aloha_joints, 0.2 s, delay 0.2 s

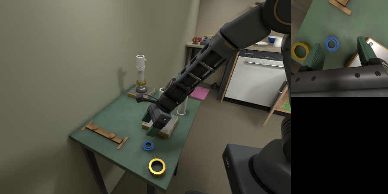R joints 25 22 125 70 26 68, 485 -110 92, 51 22 -83, 41 -91 1, 71. Torso joints 520. Camera 404 302 513, 18 -81 -55, -98 -21 -1
[0.431, 0.378, 2.185, 1.225, 0.451, 1.182, 0.75, 0.520]

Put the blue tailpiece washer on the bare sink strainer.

[0.340, 0.363, 2.355, 2.115, 0.393, 0.569, 0.75, 0.520]
